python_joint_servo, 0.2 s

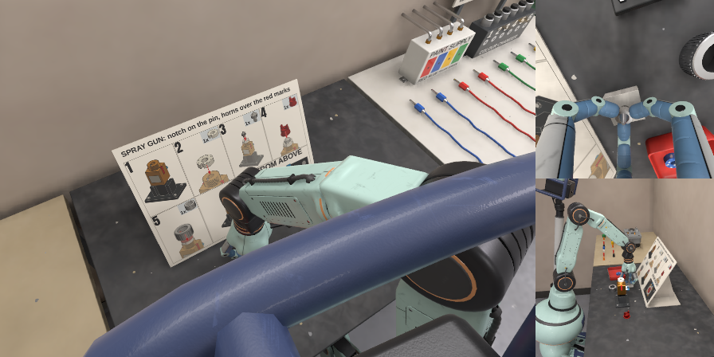R joints -9 2 122 -3 44 -117, 352 57 21, 0 0 -100, -61 79 0, 16, tips 0 -17 131, 13 8 131, -15 7 131. Torso joints 143. Camera 89 232 772, 44 -37 -82, -61 -79 2
arm.servo_j([-0.158, 0.041, 2.134, -0.045, 0.769, -2.045])
arm.gripper.move(0.016)
arm.move_thumb(0.000, -0.017, 0.131)
arm.move_index(0.013, 0.008, 0.131)
arm.move_middle(-0.015, 0.007, 0.131)
torso.move(0.143)

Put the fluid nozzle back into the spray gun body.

arm.servo_j([-0.160, 0.015, 2.119, -0.043, 0.809, -2.046])
arm.gripper.move(0.001)
arm.move_thumb(0.000, -0.004, 0.122)
arm.move_index(-0.005, -0.003, 0.116)
arm.move_middle(0.004, -0.003, 0.116)
